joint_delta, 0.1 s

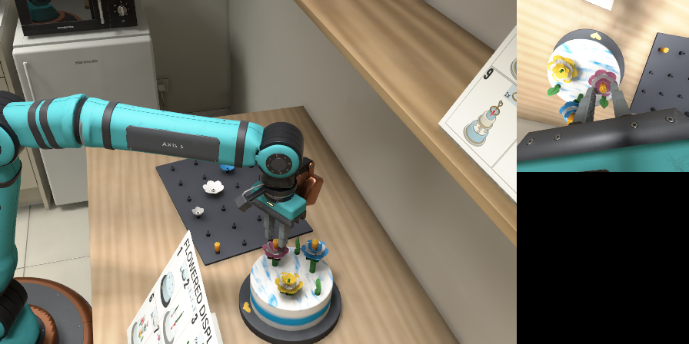R joints 11 13 82 0 85 -53, 782 -135 179, 0 0 -100, -67 74 0, 27. Camera 670 -948 982, 7 79 -61, 100 -8 1

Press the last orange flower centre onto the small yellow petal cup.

R494489490500521506502
